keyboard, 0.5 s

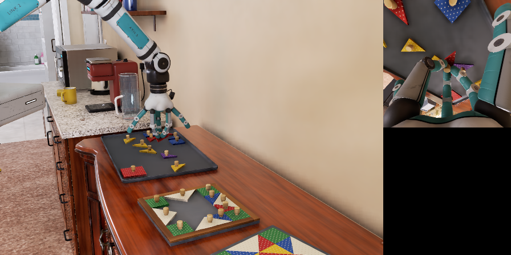R -118 426 1400, 0 100 0, 20 0 -98, 11, tips 0 -13 147, 107 -35 134, 8 11 147, -8 11 147, -105 -34 136. Camera 499, 0 28 96, 100 1 0

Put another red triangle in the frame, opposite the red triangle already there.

> d16 r11 s135 e23 x11 index -1 1 1
